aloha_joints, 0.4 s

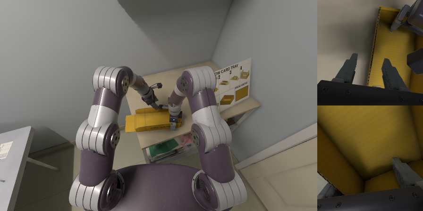R joints -14 53 -9 114 -9 24 123, 443 -104 15, 0 -7 -100, 98 -19 1, 94. L joints -11 46 3 89 40 37 74, 537 12 94, 10 -42 -90, -99 -10 -7, 54. Torso joints 666. Base. Camera 14 1 735, 62 -1 -78, -1 -100 0
[-0.186, 0.810, 0.051, 1.560, 0.701, 0.649, 1.294, 0.58, -0.250, 0.931, -0.165, 1.986, -0.155, 0.415, 2.155, 1.00, 0.666, 0.000, 0.000, 0.000]

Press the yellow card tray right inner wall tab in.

[-0.333, 0.897, 0.000, 1.405, 0.677, 0.641, 1.489, 0.63, -0.239, 0.972, -0.164, 1.948, -0.108, 0.459, 2.110, 1.00, 0.665, 0.000, 0.000, 0.000]
